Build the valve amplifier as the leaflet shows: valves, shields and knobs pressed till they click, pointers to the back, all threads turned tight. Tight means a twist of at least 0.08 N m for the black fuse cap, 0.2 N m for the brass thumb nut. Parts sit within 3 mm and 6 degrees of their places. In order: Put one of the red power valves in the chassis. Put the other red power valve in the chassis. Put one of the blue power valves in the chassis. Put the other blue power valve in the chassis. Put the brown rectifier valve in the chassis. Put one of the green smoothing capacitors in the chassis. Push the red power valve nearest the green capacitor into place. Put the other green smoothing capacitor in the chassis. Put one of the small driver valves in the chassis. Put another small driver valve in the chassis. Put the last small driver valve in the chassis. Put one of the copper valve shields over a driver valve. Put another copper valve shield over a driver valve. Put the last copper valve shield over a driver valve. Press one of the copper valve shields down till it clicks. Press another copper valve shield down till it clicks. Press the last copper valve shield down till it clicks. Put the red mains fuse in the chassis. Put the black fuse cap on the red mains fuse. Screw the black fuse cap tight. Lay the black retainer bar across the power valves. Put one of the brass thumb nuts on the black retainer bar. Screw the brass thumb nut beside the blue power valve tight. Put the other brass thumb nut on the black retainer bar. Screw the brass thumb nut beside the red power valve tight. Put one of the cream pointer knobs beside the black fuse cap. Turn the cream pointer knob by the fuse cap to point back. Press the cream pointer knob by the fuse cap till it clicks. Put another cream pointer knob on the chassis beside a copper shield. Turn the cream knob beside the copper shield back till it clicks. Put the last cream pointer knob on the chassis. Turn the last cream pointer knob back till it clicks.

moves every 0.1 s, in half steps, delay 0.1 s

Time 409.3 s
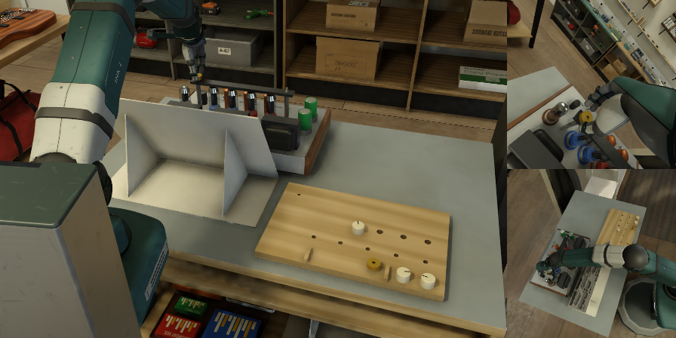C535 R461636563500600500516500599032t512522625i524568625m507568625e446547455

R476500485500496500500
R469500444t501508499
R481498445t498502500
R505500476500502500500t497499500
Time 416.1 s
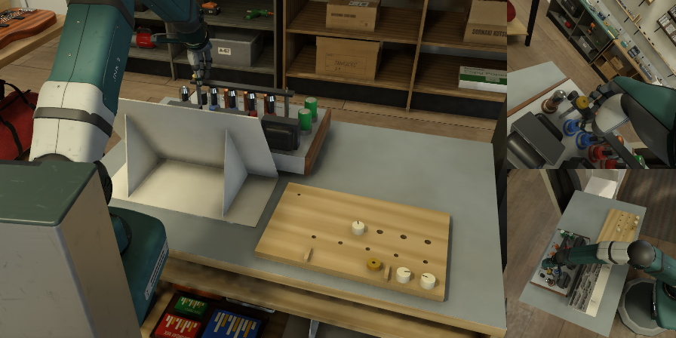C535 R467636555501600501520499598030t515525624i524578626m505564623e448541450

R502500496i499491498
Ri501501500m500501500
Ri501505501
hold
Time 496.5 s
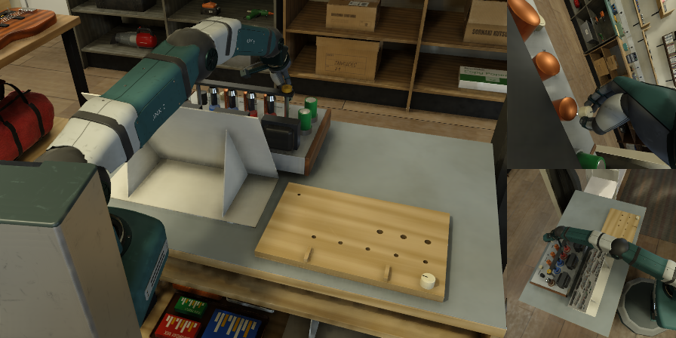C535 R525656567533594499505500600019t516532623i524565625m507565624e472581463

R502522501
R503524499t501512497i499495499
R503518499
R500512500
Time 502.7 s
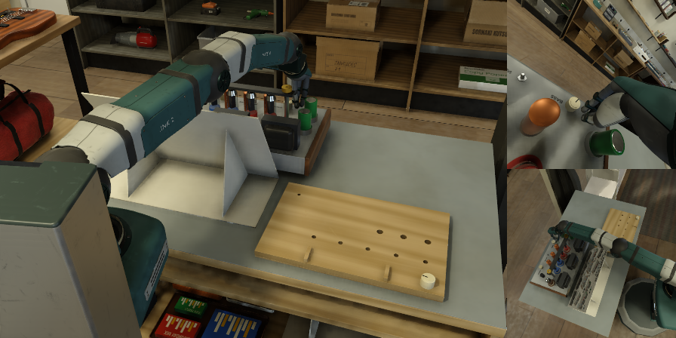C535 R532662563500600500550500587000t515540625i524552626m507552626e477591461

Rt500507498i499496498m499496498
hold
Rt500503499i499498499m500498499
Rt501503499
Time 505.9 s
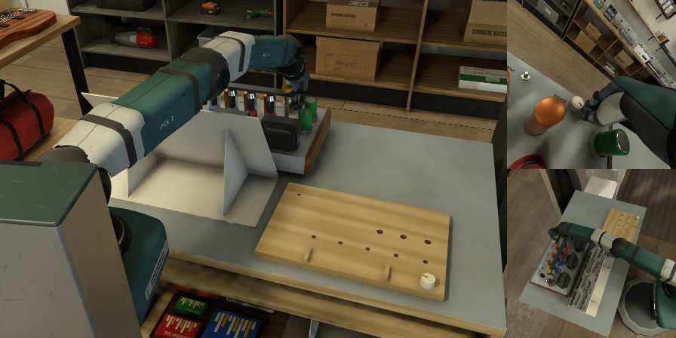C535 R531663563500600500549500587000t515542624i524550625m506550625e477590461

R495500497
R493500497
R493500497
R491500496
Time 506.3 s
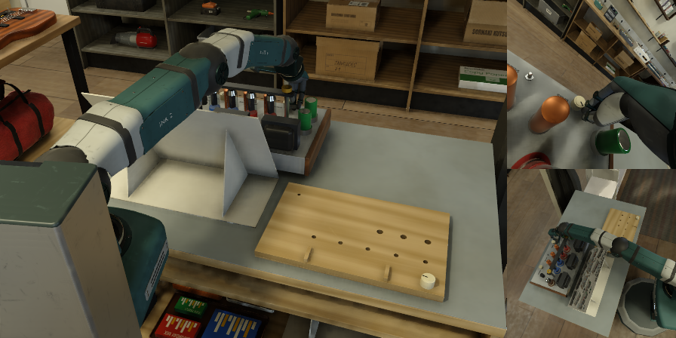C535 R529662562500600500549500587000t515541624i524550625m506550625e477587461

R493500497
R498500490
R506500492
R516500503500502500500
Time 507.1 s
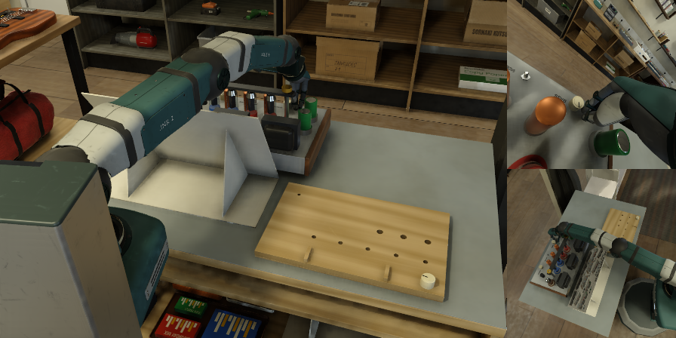C535 R531663563500600500549500587000t515541624i524550625m506550625e477590461

R493498497
R493500497
R493502497
R491500496
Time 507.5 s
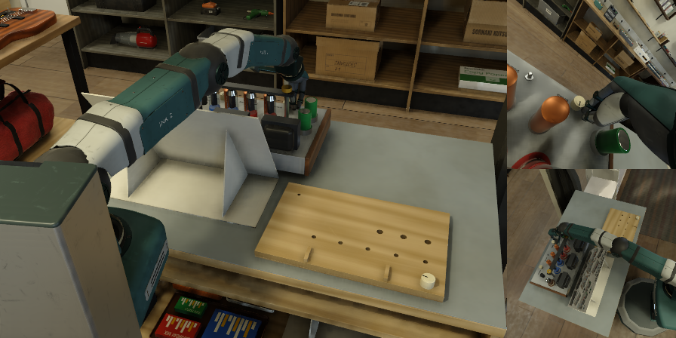C535 R530663562500600500549500587000t515541624i524550625m506550625e477587461

R493500497
R497500492
R503500488
hold
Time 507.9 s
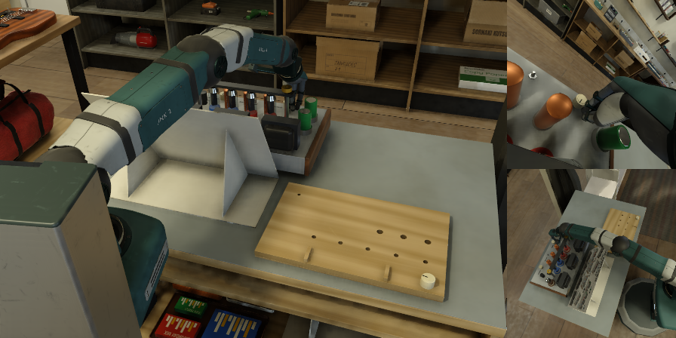C535 R529662561500600500549500587000t515541624i524550625m506550625e476584461

R502500496500500500500
R503500499
hold
R502500501
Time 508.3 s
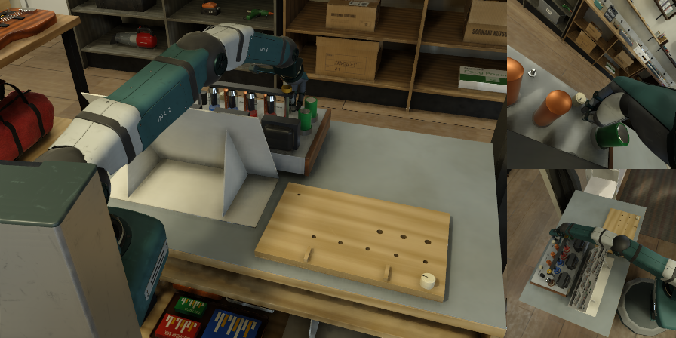C535 R529663560500600500549500587000t515541624i524550625m506550625e476582460

R497502505
R496502509
R498502508
hold
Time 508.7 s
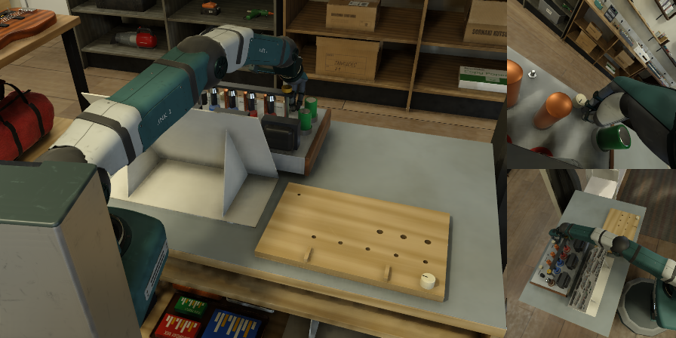C535 R529663561500600500549500587000t515541624i524549625m506550625e476584461

R500500504
R500500504
hold
R502502501
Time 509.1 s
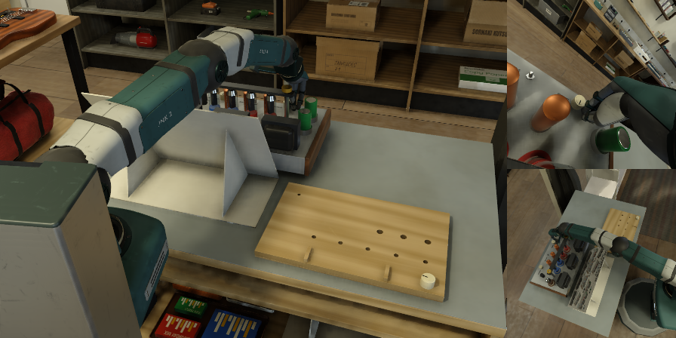C535 R529663562500600500549500587000t515541624i524549625m506550625e477586461

R506502496
R509502491
hold
hold
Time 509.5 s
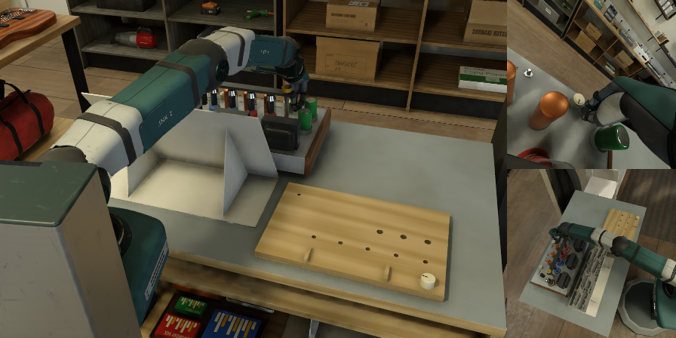C535 R530663561500600500549500587000t515541624i524550625m506550625e477586461

R503498499
R503498499500502500500
hold
R500500500500500500500
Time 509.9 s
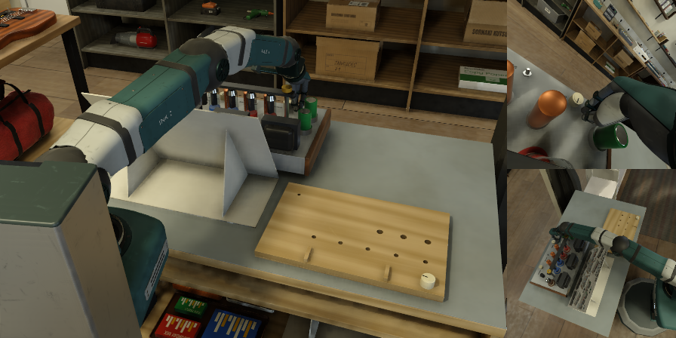C535 R531663561500600500550500587000t515541624i524550625m506550625e477585460

R500496500
R500482500
R500468500
R496460503
R489462510500498500500
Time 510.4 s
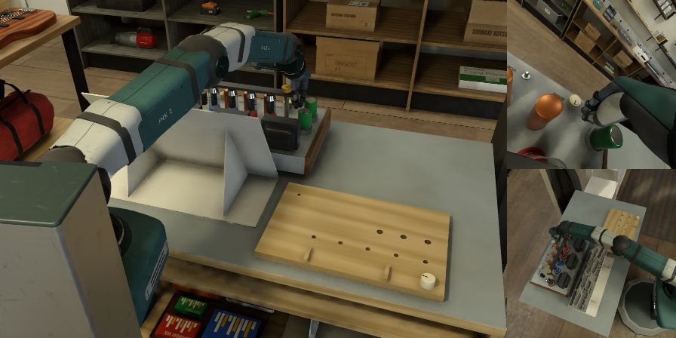C535 R531659561500600500550500587000t515541624i524550625m506550625e477583460

R477466525500496500500
R470476530500494500500
R476494524
R484510515500498500500
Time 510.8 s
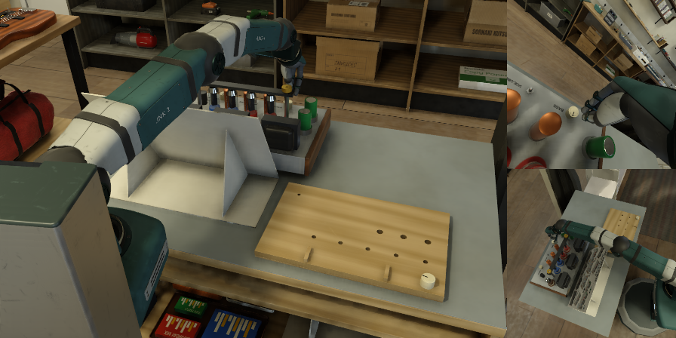C535 R527652565500600500547500588000t515541624i524550625m506550625e475583461

R495526506
R498532504
R500524500
R500508500
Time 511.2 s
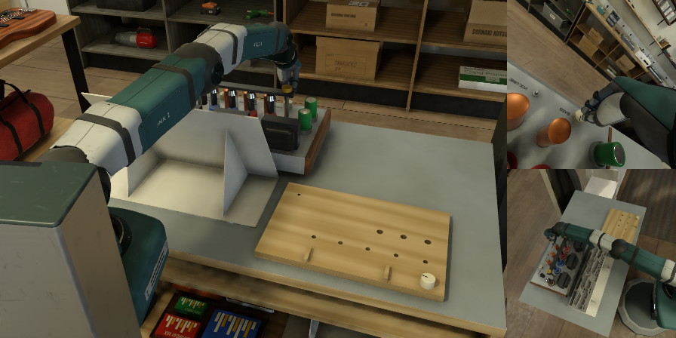C535 R525657567500600500546500589000t515541624i524550625m506550625e474589462

R500502500
hold
hold
hold
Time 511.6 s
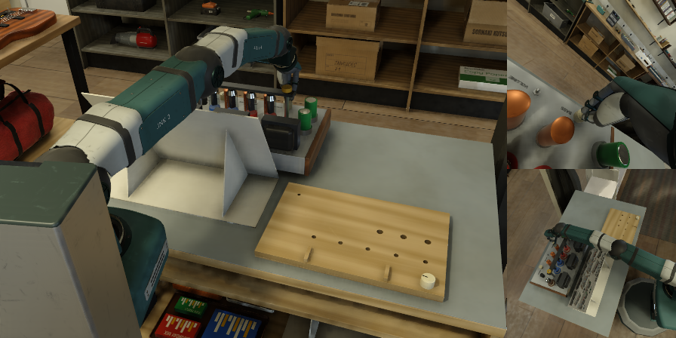C535 R525658567500600500546500589000t515541624i524550625m506550625e474590463

R500506500
R500514500
R500520500
R498522499
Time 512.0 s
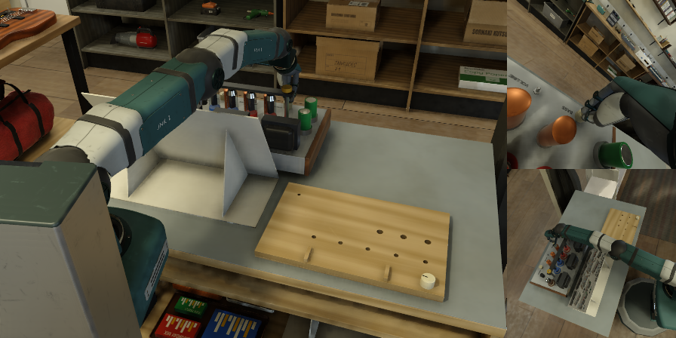C535 R525659567500600500546500589000t515541624i524550625m506550625e474591463

R498530499t501509497i499496499m500496498
R500534500t502515494i498493498m499493497
R500534500t502516494m499493497
Rt502514495i498495498m499495498
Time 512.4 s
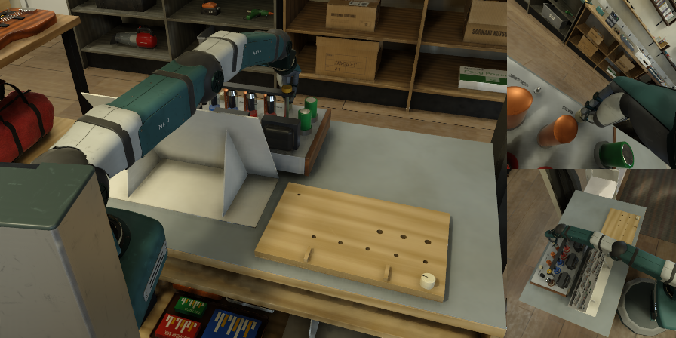C535 R525660567501600501547499589000t515541624i524548625m506548625e474592463

Rt501512496i499496498m500497498
R500534500i499497498
hold
R502532501t502514495i498495498m500495497
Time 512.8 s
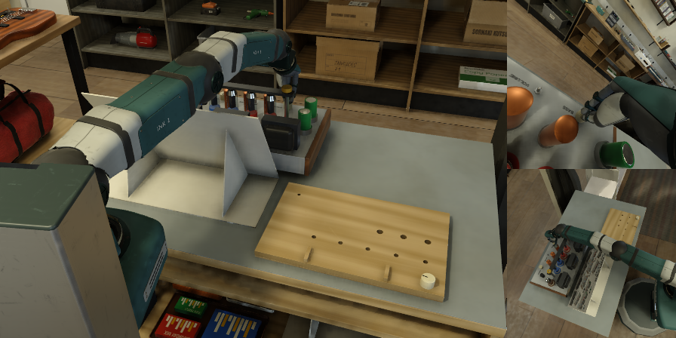C535 R525660567500600501547499589000t514542624i524548625m506549625e474592463

R502520501t502516494
R502502501t502515494
R502470501t502513495i498496498
R500438500
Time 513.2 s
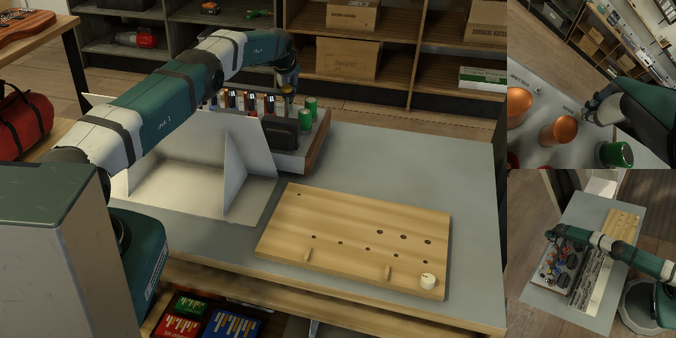C535 R525659567500600500546500589000t515543624i523549625m507549625e474591463

R501432498t502514495i498494498
R501454498t502515494i499493497
R502480501t502513495i499494497
Rt501512496i499495498
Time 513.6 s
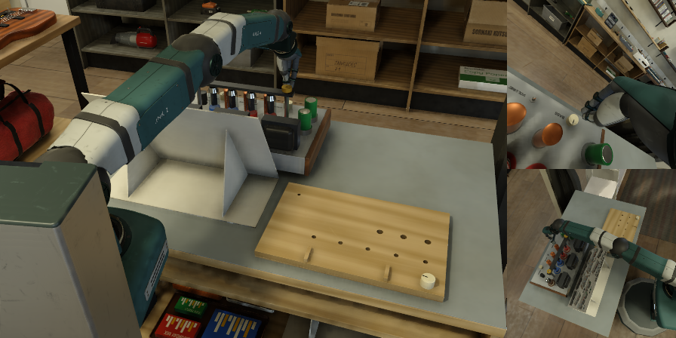C535 R525648567500600500546500589000t515543624i524549625m507549625e474584462

Rt501513495i498494498
Rt501510496i498495498m499495498
Rt500501499i499499500m499500500
Rt501501499i500501500
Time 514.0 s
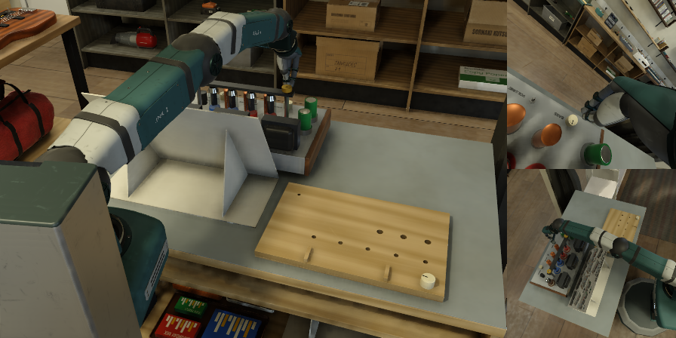C535 R525647567500600500546500589000t515543624i524549625m507550625e474583462

Rt501497500i501506501
Rt500485503i501519504m499492488
Rt500470503i499541503m498488469
Rt499458500i495548499m499494458
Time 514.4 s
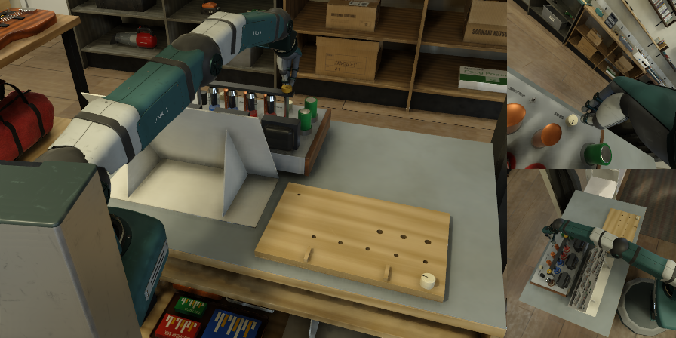C535 R525647567500600500546500589004t515533626i524560628m506544617e474583462

Rt501466498i492536495m501503466
Rt501478497m502504484
Rt500487497i496509497m501503493
hold
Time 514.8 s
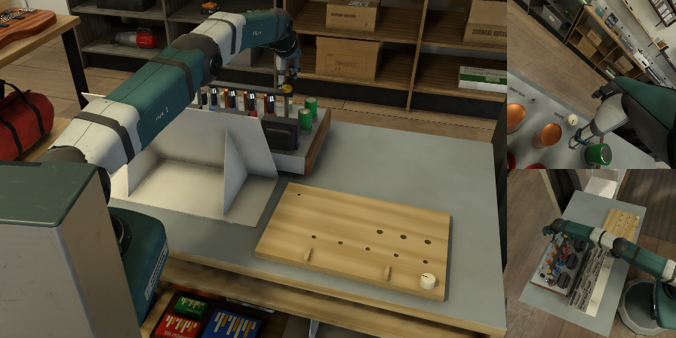C535 R525647567500600500546500589064t516493625i517602625m506542577e474583462

hold
R499482497t500503501i499496501
R501462494t500511501i500489501
R507434479499504502500t500511501i500488501
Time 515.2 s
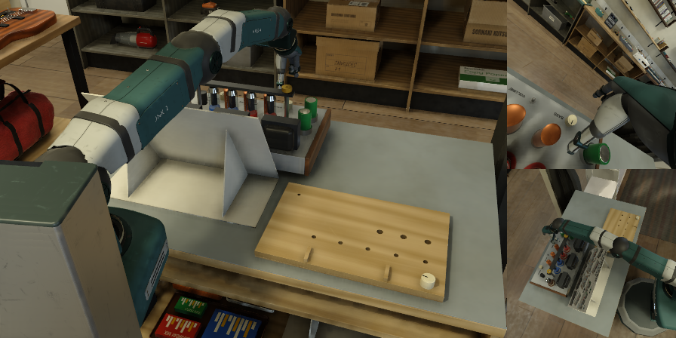C535 R525645567500600500546500589068t515490624i515602625m506544574e474582462

R514420460500508504500t500512500i500488500
R523420436502514505500t500510500i500488500
R531436415502518505500t500512500i500488500
R537456402501522507500t500512500i500488500
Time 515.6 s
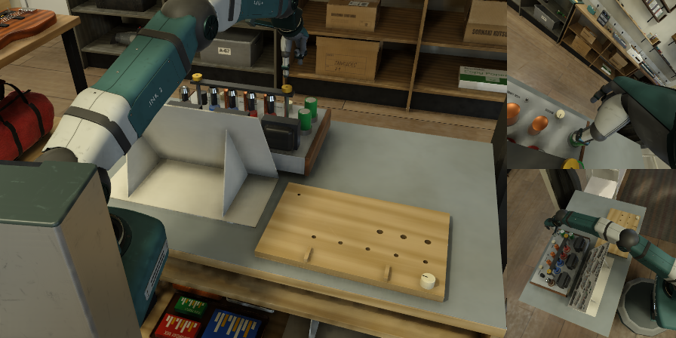C535 R529630557498600501553500585044t516506625i516585625m506544574e474564456

R539474397500524509500t500511500i500488500
R541486393500526509500t500510500i500495500
R540494391503526508500t500509500i500495500
R540500391503528508500t500500499i500496499
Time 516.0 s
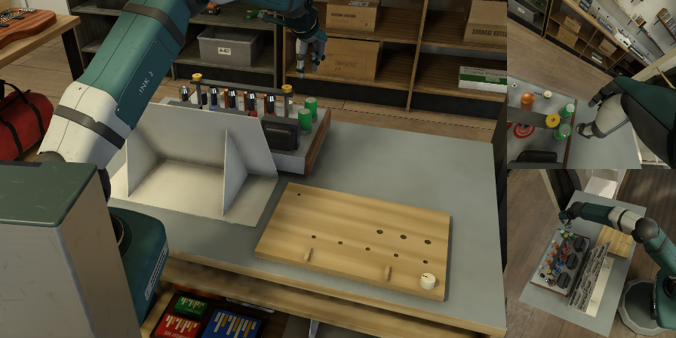C535 R536624535492600504568502574025t515519625i516574625m506544574e474545443

R543506390502528510500t500504499i500489499m500500498
R544512392501528507500t500502500i500498500m501500500
R542514391503528508500t500509499i500495499m500500498
R543516390503530508500t500501500i500504500m500500501
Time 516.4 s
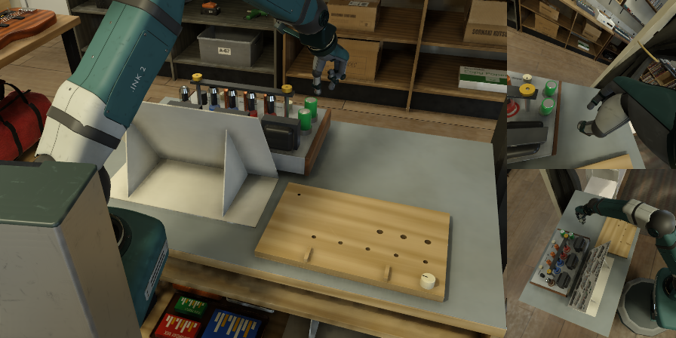C535 R544626512488599509581504558017t515523624i516567625m506543573e475535431

R543518390503530508500
R542522391503530508500i499504501
R540524391504530506500
R541524389504530506500
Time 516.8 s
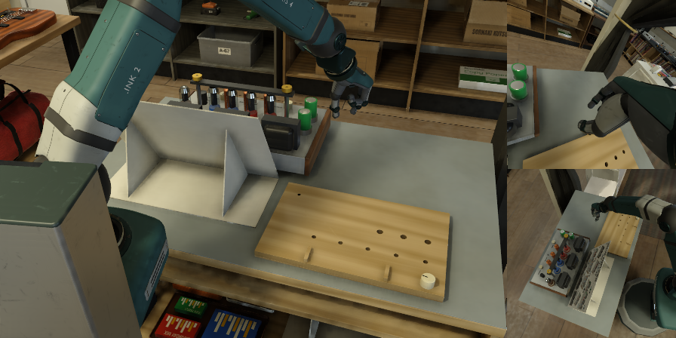C535 R552630490486598515592508538018t515524624i515570625m506543574e476530422

R541524389504530506500
R540526391504532506500
R540526391504532506500
R540524391505532504500
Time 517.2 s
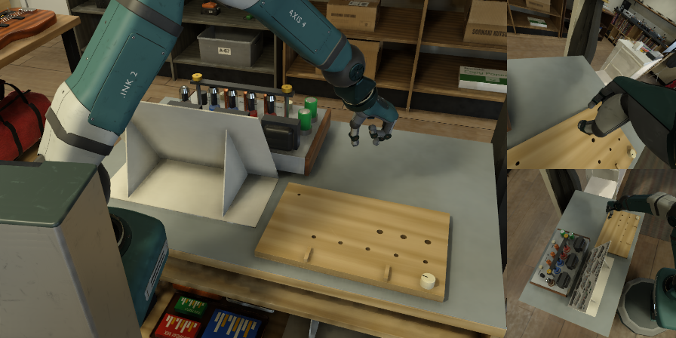C535 R560635467486597522598511516018t515524624i515571625m506543574e479529414

R541526389505534504500
R539526388505534504500
R538528390505532504500
R538530390505532504500
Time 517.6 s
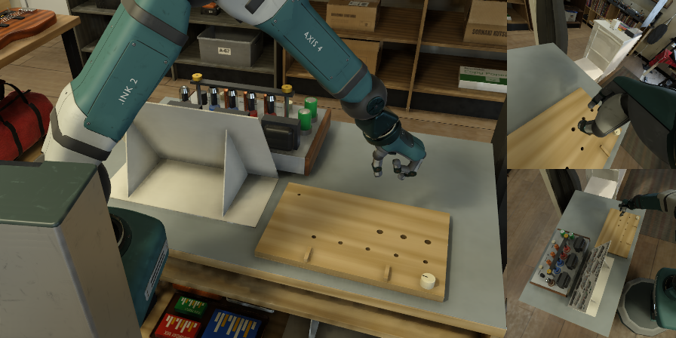C535 R568641445488595529599514492018t515524624i515571625m506543574e483529406

R538530390505534503500
R537532392505534503500
R536534393505532503500
R531538404505528503500
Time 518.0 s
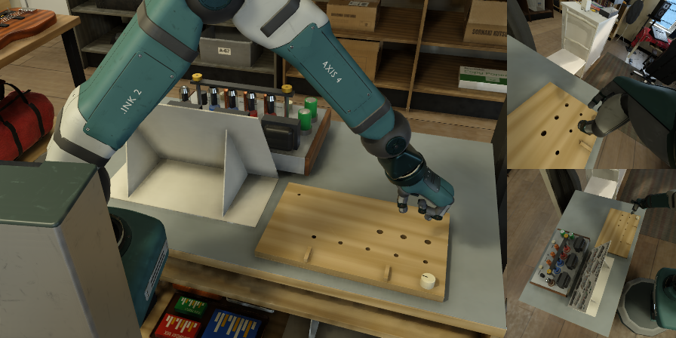C535 R576647423494593536593518469019t515524624i515571625m506543574e489532399

R525540423504522502500
R516538452502512501500
R506534478500504500500
R502524492
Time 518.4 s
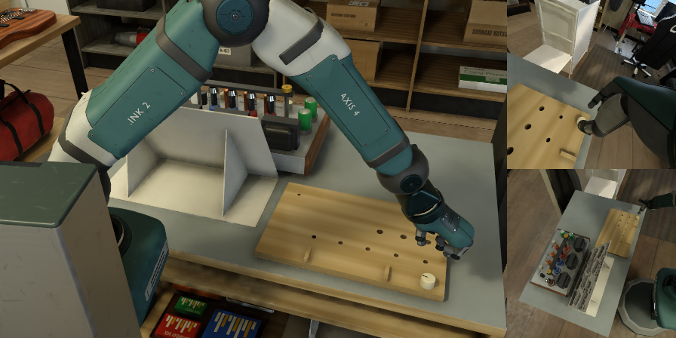C535 R581656410497592539588520457019t515524624i515571625m506543574e495537394

R499510497
hold
R500500500
hold
R500502500
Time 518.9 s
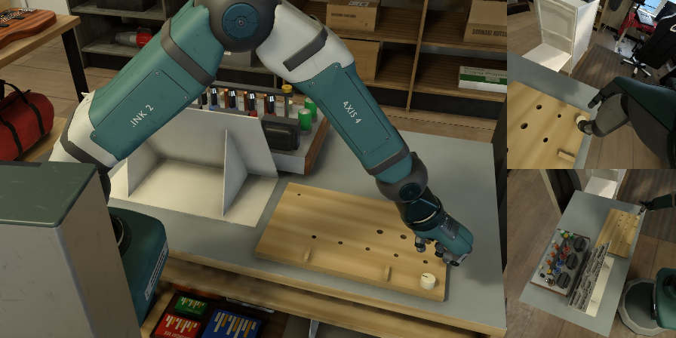C535 R581658410498592538588520457019t515524624i515571625m506543574e497538393

hold
hold
R500514500
R500532500
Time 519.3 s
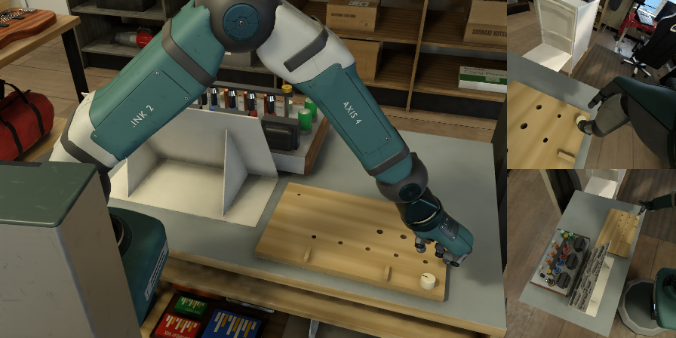C535 R581658410498592538588520457019t515524624i515571625m506543574e497539393

R499556502
R499572502
R499564502
R500544500
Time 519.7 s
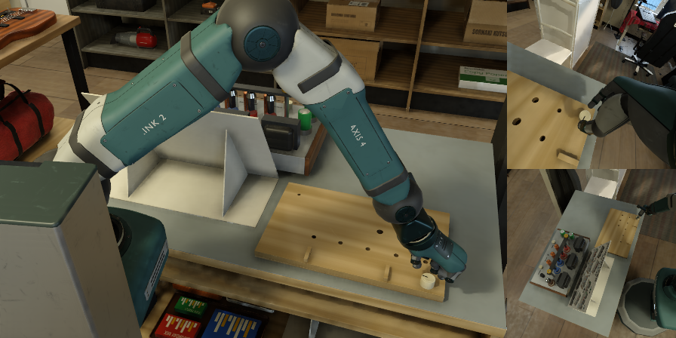C535 R580671410497592538588520458019t515524624i515571625m506543574e502545394

R498524499
R498510499
hold
hold
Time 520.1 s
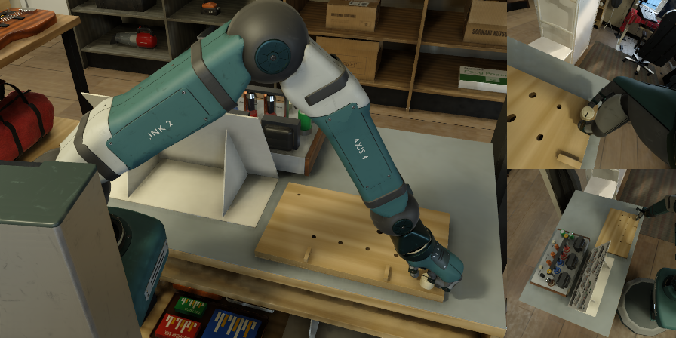C535 R580675410498592538588520458018t515524624i515570625m506543574e505549394

Rt500504500i500495500
hold
Rt500504500i500494500
Rt500503501i500495500
R500500500t500502500i501496499
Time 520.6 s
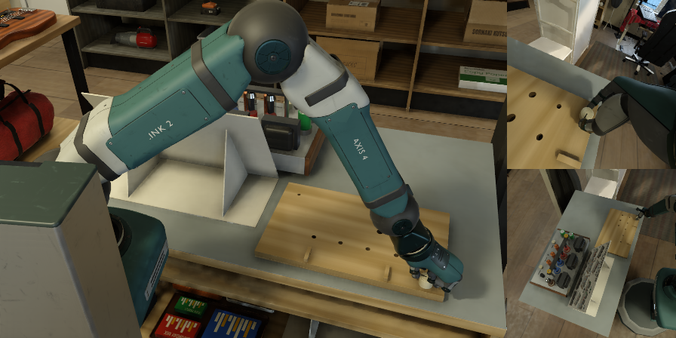C535 R580675410498592538588520457013t515527624i515566626m506543574e505549394

Rt500508498i501491497m500500498
Rt501514495i502486495m500500497
Rt501515495m500500497
Rt501516496i502486496m500500497
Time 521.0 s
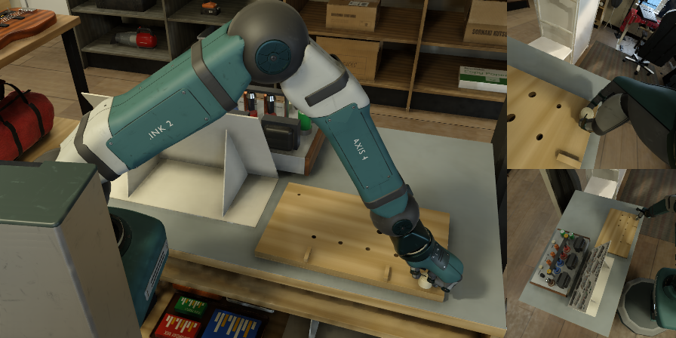C535 R580675410498592538588520457011t516528624i515564625m506544572e505549394

Rt501513497i502488497m500500497
Rt500507498i501492498m500500497
Rt500505499i501493499m500500497
Rm500500497
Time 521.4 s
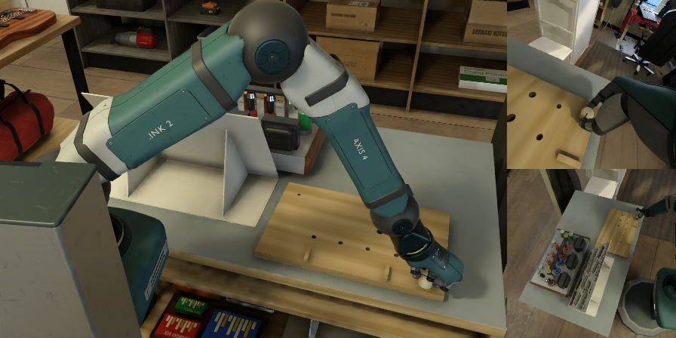C535 R580675410498592538588520457011t516528624i515564625m506544568e505549394

Rt500506499i501493498m500500497
R497492505m500500497
R492482516500496500500
R481470540500492500500
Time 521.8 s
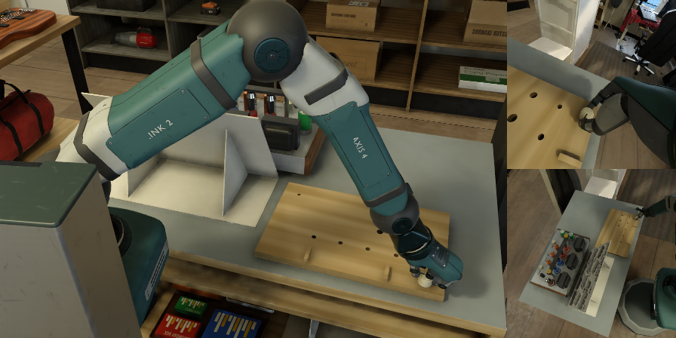C535 R580674411497592539588520458012t516527624i516564625m507544564e505549394

R470464565500486500500
R460460585500482500500
R457460592500480500500
R457460597500480500500t501508498m500501500
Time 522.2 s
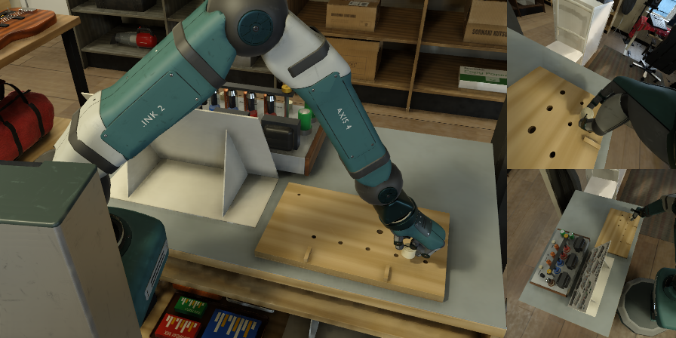C535 R573666425494592538593519468012t516527624i515564625m507544564e499543400

R456460599500480500500t501510498i501492498m500501499
R455462601500480500500t500511497i501490497
R454462598499480502500t501512497i502488497
R454462600499478502500t501514496i502487496
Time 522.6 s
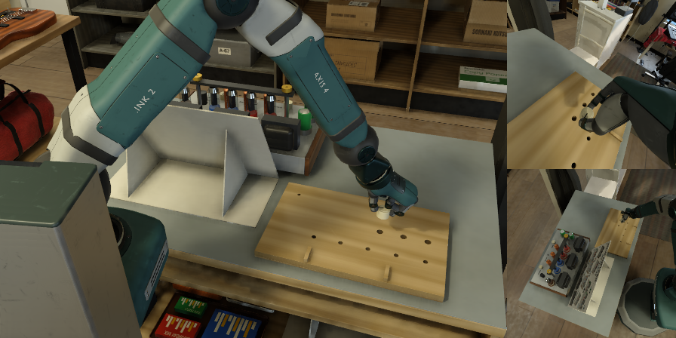C535 R564658445488592536596519482011t516528624i515564625m507545563e492536407

R455462601500478500500t501515496i502485496
R454462600500480500500
R454462600502480501500i502485495
R453462602500480500500
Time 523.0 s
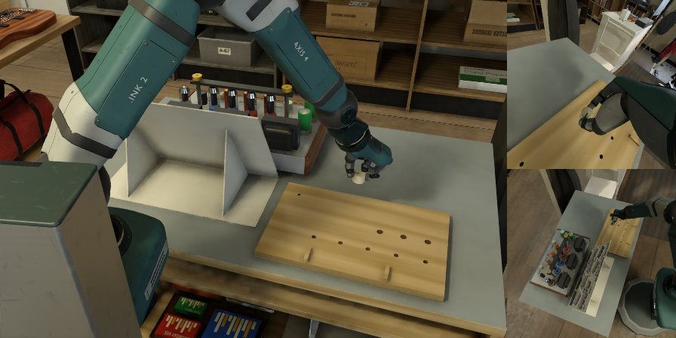C535 R555650465482592534598520497011t516529624i515564626m507545563e484532414

R453464602500478500500
R454464600500480500500
R454464600500480500500
R454464600500480500500
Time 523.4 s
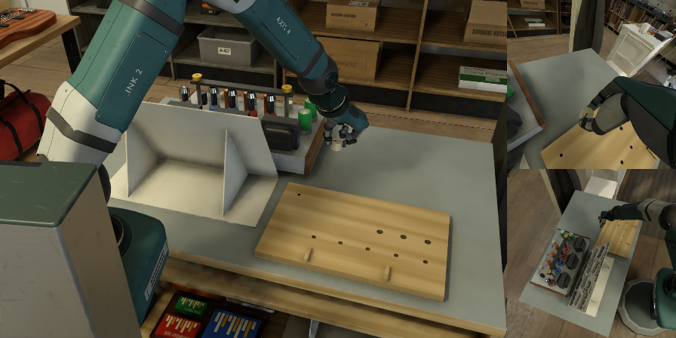C535 R545642485477592531597520512011t516529624i515564625m507545563e478531420

R452464599502482501500
R452466599502482501500
R451468601500482500500
R453470602500482500500
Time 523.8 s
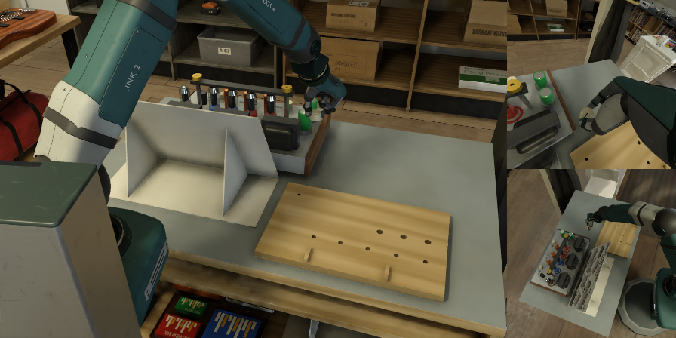C535 R535635506473592527594520526011t516529624i515564625m507545563e473532427

R453470602500482500500
R452474599502484501500
R449476600502484501500
R450482603502484501500
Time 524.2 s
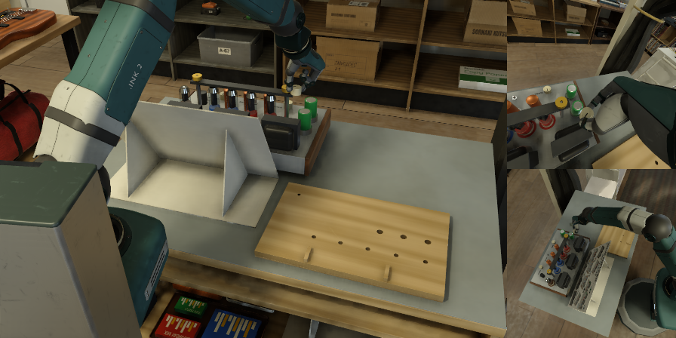C535 R526629526469592523590520538011t516529624i515564625m507545563e471536435

R450488603500484500500
R451494601500484500500
R451500601503486499500
R451512601503488499500
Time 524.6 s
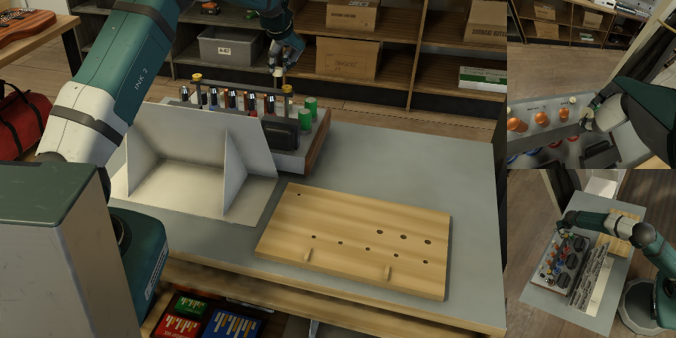C535 R515627548467592519585521548011t516529624i515564625m507545563e469545446

R452524599502488501500
R455544592502488501500
R462562582503490499500
R471580562503492499500
